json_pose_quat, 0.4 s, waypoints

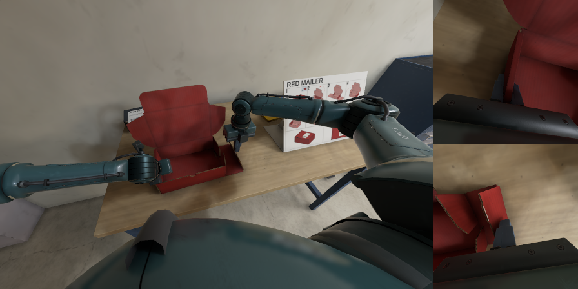R 464 -238 54, 0 0 -100, -3 -100 0, 0. L 473 82 26, 55 0 -83, 0 -100 1, 10. Base. Head -19 46. Camera 104 -26 499, 66 -23 -72, -32 -95 0
{"right": {"position": [0.464, -0.238, 0.054], "rotation": [0.002, 1.000, -0.017, 0.002], "gripper": 0.000}, "left": {"position": [0.473, 0.082, 0.026], "rotation": [0.003, 0.958, 0.002, 0.288], "gripper": 0.010}, "base": [0.000, 0.000, 0.000], "head": [-0.330, 0.803]}

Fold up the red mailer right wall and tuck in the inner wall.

{"right": {"position": [0.464, -0.250, 0.017], "rotation": [0.000, 1.000, -0.017, 0.002]}, "left": {"position": [0.473, 0.082, 0.020], "rotation": [-0.001, 0.955, 0.003, 0.297], "gripper": 0.008}}
